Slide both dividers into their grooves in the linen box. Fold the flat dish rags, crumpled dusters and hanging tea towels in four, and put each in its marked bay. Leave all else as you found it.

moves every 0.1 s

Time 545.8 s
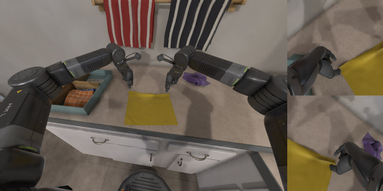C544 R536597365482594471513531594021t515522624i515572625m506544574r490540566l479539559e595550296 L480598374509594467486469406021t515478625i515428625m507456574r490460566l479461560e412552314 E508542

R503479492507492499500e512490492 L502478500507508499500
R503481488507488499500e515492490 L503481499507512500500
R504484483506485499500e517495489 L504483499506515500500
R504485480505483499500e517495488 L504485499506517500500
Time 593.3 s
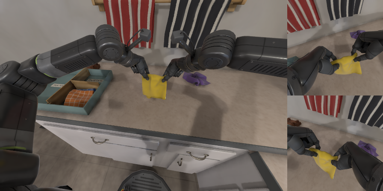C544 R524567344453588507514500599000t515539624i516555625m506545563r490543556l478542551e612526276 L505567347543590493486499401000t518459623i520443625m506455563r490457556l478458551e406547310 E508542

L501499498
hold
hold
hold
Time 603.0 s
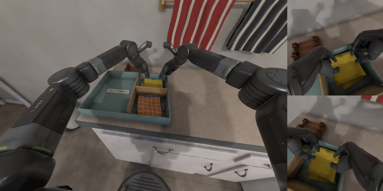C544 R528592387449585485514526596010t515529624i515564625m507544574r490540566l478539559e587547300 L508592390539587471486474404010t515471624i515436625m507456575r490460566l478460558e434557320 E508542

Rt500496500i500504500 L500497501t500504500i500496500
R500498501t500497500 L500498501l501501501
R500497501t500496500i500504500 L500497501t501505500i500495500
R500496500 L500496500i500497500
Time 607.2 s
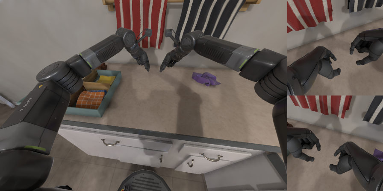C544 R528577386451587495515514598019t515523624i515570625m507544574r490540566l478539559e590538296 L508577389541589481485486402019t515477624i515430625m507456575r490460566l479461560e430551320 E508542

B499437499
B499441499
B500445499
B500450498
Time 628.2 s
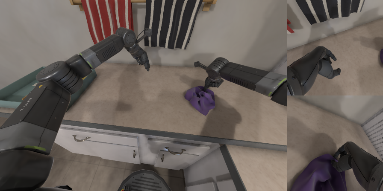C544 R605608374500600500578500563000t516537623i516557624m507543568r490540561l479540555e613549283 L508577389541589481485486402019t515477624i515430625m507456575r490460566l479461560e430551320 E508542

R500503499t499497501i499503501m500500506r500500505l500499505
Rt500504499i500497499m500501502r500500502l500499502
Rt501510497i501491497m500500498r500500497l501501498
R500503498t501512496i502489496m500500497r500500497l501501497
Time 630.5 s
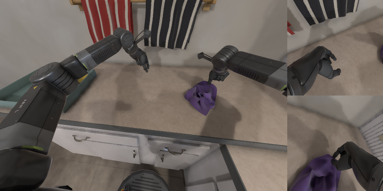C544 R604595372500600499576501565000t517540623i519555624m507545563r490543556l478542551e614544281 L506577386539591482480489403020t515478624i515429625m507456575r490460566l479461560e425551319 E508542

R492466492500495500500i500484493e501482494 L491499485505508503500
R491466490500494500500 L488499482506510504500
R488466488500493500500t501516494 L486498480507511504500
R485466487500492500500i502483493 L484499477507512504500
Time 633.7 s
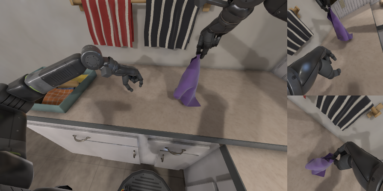C544 R560544351500600499513501599000t508546621i520551624m507545563r490543556l478542551e611522275 L491580344522597502414521454020t515478624i515429625m507456575r490460566l479461560e391560301 E508542

hold
hold
hold
hold
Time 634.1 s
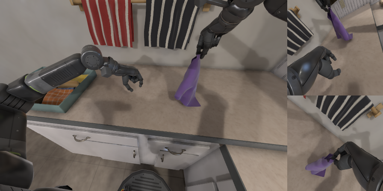C544 R560544351500600499513501599000t508546621i520551624m507545563r490543556l478542551e611522275 L491580344522597502414521454020t515478624i515429625m507456575r490460566l479461560e391560301 E508542

hold
hold
hold
hold
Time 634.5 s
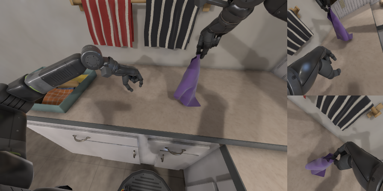C544 R560544351500600499513501599000t508546621i520551624m507545563r490543556l478542551e611522275 L491580344522597502414521454020t515478624i515429625m507456575r490460566l479461560e391560301 E508542

hold
hold
hold
hold
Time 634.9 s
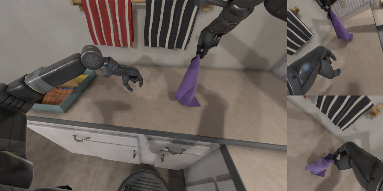C544 R560544351500600499513501599000t508546621i520551624m507545563r490543556l478542551e611522275 L491580344522597502414521454020t515478624i515429625m507456575r490460566l479461560e391560301 E508542

hold
hold
hold
hold
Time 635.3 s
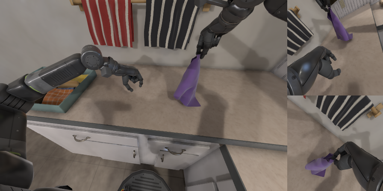C544 R560544351500600499513501599000t508546621i520551624m507545563r490543556l478542551e611522275 L491580344522597502414521454020t515478624i515429625m507456575r490460566l479461560e391560301 E508542

hold
hold
hold
hold
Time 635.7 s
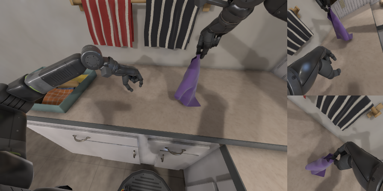C544 R560544351500600499513501599000t508546621i520551624m507545563r490543556l478542551e611522275 L491580344522597502414521454020t515478624i515429625m507456575r490460566l479461560e391560301 E508542

hold
hold
hold
hold
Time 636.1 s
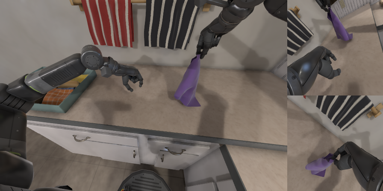C544 R560544351500600499513501599000t508546621i520551624m507545563r490543556l478542551e611522275 L491580344522597502414521454020t515478624i515429625m507456575r490460566l479461560e391560301 E508542

hold
hold
hold
hold
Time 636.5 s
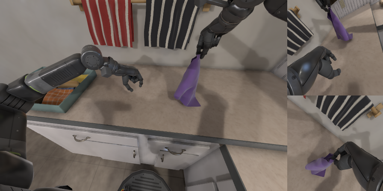C544 R560544351500600499513501599000t508546621i520551624m507545563r490543556l478542551e611522275 L491580344522597502414521454020t515478624i515429625m507456575r490460566l479461560e391560301 E508542

hold
hold
hold
hold
R500499498500497500500 L501499499499500500500
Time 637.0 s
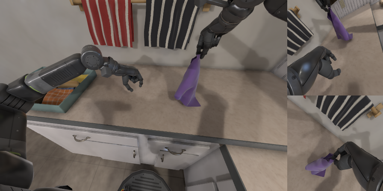C544 R560544351500600499513501599000t508546621i520551624m507545563r490543556l478542551e611522275 L491580344522597502414521454020t515478624i515429625m507456575r490460566l479461560e391560301 E508542

R499498498500494500500 L501499499498499500500i499499500
R498498498500490500500 L502499499497498500500
R498498498500487500500 L503499499496496500500t500501500i500499500
R498499497501485500500 L504499499495496499500
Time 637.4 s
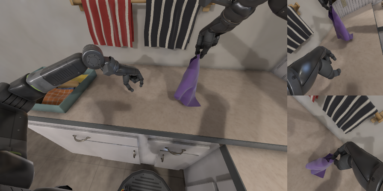C544 R559544351500600499501501600000t508546621i520551624m507545563r490543556l478542551e612523275 L491580344523597499415519451021t515478624i515428625m507456575r490460566l479461560e392560302 E508542

R497499497501484500500 L505499499495496499500i500499500
R497499497500484500500 L505499499494496499500
R497499497500483500500 L504499499494495499500t500501500
R497498497500483501500 L504499499494495498500
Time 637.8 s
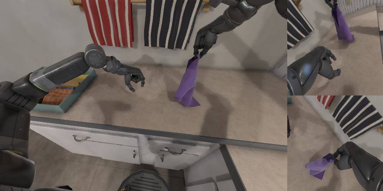C544 R558544350500600499476501597000t508546621i520551624m507545563r490543556l478542551e613526275 L493580344525597492419516444022t515479624i515427625m507456575r490460566l479461560e394559303 E508542

R497498497500483501500 L504499499495495498500i500499500
R496498497500484500500 L505499499495495498500
R496499497501484500500e501503501 L505499499495495498500t500501500
R496498497501484500500 L505499499494495498500
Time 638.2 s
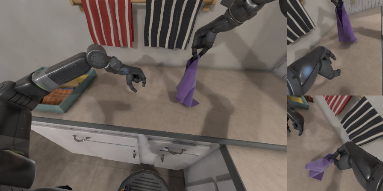C544 R556544350500600500458500591000t508546620i520551623m507545563r490543556l478542551e614529275 L495580344528595488423514438023t515479624i515427625m507456575r490460566l479461560e395560304 E508542

R497499497500483500500 L505500498494495498500t500501500i500499500
R497499498500483500500 L505500498494495498500
R497499498500483500500 L506500499495496498500
R496498497500484500500 L506499499495495498500
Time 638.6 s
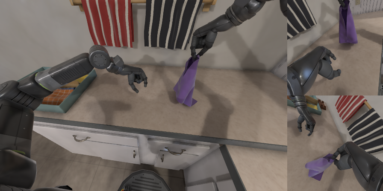C544 R555544349500600500437500577000t508546620i520551623m507545563r490543556l478542551e614531277 L498580344532593481428511432024t515480624i515426625m507456575r490460566l479461560e396560305 E508542

R496498497500484500500 L506499498495495497500
R496498497500484501500 L506499498495495497500
R496498497500483500500 L506499499494495497500
R497499498500483500500 L506500499494495497500
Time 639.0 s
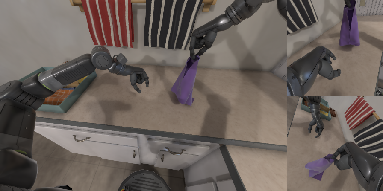C544 R554543349500600500423500564000t508546620i520551623m507545563r490543556l478542551e612533280 L500580343536591478432509427024t515480624i515426625m507456575r490460566l479461560e397560305 E508542

R497498498500483500500 L506500499494495497500
R496498497500484500500 L506500499495495496500
R496498497500484500500e491499508 L507500499495494496500
R496498497500483500500e490498508 L507500499495494496500
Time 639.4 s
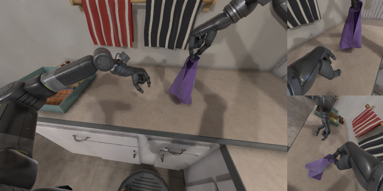C544 R552543348500600500410500543000t508546620i520550623m507545563r490543556l478542551e609533283 L503580343543586473439506421024t515480624i515426625m507456575r490460566l479461560e398561306 E508542

R496498498500483500500 L508500499495494496500
R496498498500484500500 L508500499495494495500
R497498498500484500500t509512496 L508501499494494495500
R497498497500483500500 L508501499494494495500
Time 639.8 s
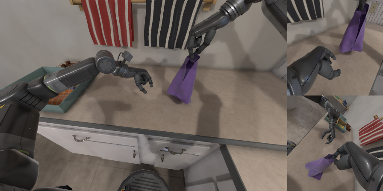C544 R551542347500600500402500521000t508547620i520550623m507545563r490543556l478542551e605533286 L506580343550581470446503416024t515480624i515426625m507456575r490460566l479461560e398562306 E508542

R496498497500483500500 L508501499495495495500
R496498497500484500500 L508501498495495495500
R497498498500486500500i500486493 L507501499496495496500
R498498498500489500500 L506500499497495497500
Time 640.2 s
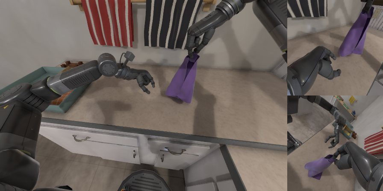C544 R550542347500600500400500501000t506547620i518551623m507545563r490543556l478542551e600533290 L510581343557576469452501412024t515480624i515426625m507456575r490460566l479461560e399564307 E508542

R498499498500492500500 L504500499497496497500
R499499498500495500500 L503499499
L501499499
hold
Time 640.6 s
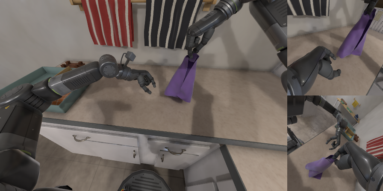C544 R549542347499600500400499495000t506547620i518551623m507545563r490543556l478542551e598533291 L511581343560574469454500411024t515480624i515426625m507456575r490460566l479461560e400565307 E508542

hold
Ri502485493
hold
hold
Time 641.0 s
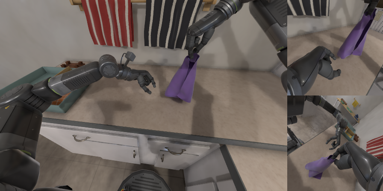C544 R549542347500600500400500495000t508547621i521549623m507545563r490543556l478542551e598533291 L511581343559574469454500411024t515480624i515426625m507456575r490460566l479461560e400565307 E508542

Rt509512495
hold
R501499498
hold
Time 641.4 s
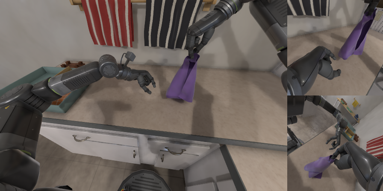C544 R550542347500600500400500495000t508547621i521549623m507545563r490543556l478542551e598533291 L511581343559574469454500411024t515480624i515426625m507456575r490460566l479461560e400565307 E508542

hold
hold
hold
hold
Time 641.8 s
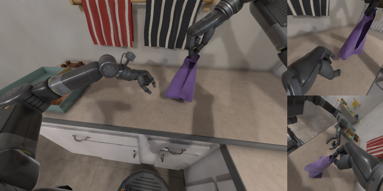C544 R550542347500600500400500495000t508547621i521549623m507545563r490543556l478542551e598533291 L511581343559574469454500411024t515480624i515426625m507456575r490460566l479461560e400565307 E508542

hold
hold
hold
hold
hold
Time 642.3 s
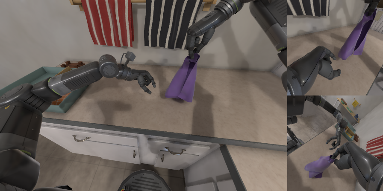C544 R550542347500600500400500495000t508547621i521549623m507545563r490543556l478542551e598533291 L511581343559574469454500411024t515480624i515426625m507456575r490460566l479461560e400565307 E508542

hold
hold
hold
hold
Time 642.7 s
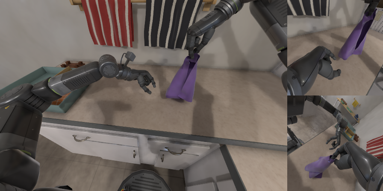C544 R550542347500600500400500495000t508547621i521549623m507545563r490543556l478542551e598533291 L511581343559574469454500411024t515480624i515426625m507456575r490460566l479461560e400565307 E508542

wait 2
R501499499500503500500 L500499499500499500500
R501499499500506500500 L500499499500498500500
R502499499500510500500 L501499499500497500500
R502499499500513500500e512498491 L501499499500497500500
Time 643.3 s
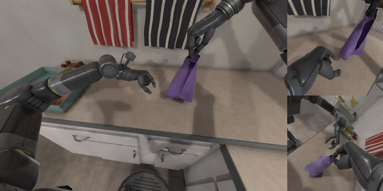C544 R550542347500600500400500502000t508547621i521549623m507545563r490543556l478542551e600533290 L511581343560574470456500410024t515480624i515426625m507456575r490460566l479461560e399565307 E508542

R502499500500515500500 L501499500500496500500
R502499500501516500500 L500500500500495499500
R501499500501517500500 L500500500500495499500
R501499500500517500500 L500500500500495499500e498497499
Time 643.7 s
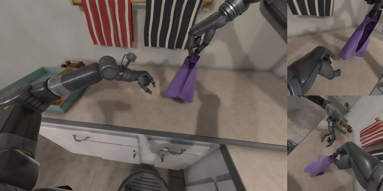C544 R551542347500600500403500523000t508547621i521549623m507545563r490543556l478542551e604533286 L511581344563573474462500408024t515480624i515426625m507456575r490460566l479461560e399565306 E508542

R501498500500517500500 L501500500500495500500
R502499500500517500500 L501500500500495500500
R502499500501517500500 L501500500500496500500
R502499500500517500500 L501500499500496499500
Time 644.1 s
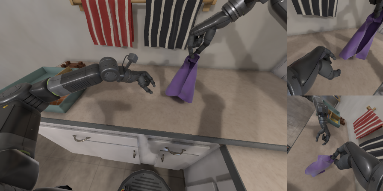C544 R551542348500600500409500542000t508547621i521549623m507545563r490543556l478542551e608533283 L511582344564573477467500406024t515480624i515426625m507456575r490460566l479461560e399564307 E508542

R501499500500517500500 L501500499500496499500
R501499500500517500500 L501500499500495499500
R501499500501516500500 L500499500500495500500
R501498500501517500500e505493492 L501499500500495500500
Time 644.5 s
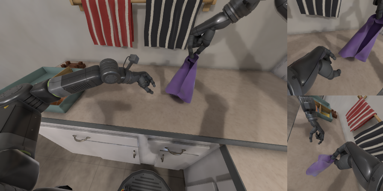C544 R552542349500600500423500563000t508547621i521549623m507545563r490543556l478542551e611532280 L512582345566573482473500404024t515480624i515426625m507456575r490460566l479461560e399564307 E508542

R501498500500517500500 L501499500501496500500
R501499500500517500500 L501500500501496499500
R501499500500517500500 L500500500500495499500
R501499500500517500500 L501500500500495499500
